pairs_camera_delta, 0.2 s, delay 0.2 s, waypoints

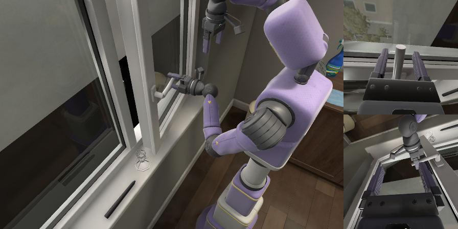R 144 -246 821, 1 66 75, -66 57 -49, 68. L -2 -146 998, -87 -31 38, 8 68 73, 47. Camera 1122, -1 -66 -75

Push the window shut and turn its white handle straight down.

R: position x=+1 y=+0 z=+0 | L: position x=-8 y=-2 z=+3 rotation rx=+0.0 ry=+0.2 rz=+0.0
